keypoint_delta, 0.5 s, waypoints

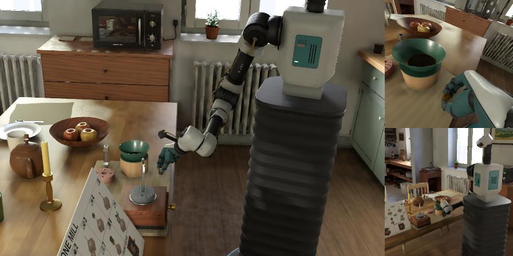R -82 858 1498, -36 93 -9, -23 0 97, 13, tips 15 31 124, 24 60 126, 6 59 126, -10 40 62, -21 39 55. Base. Camera 902, 2 41 91, 100 -4 0

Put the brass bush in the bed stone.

R485423443513502498511501470t501508498i499495499m500497499r500500497l500501498 B500500500
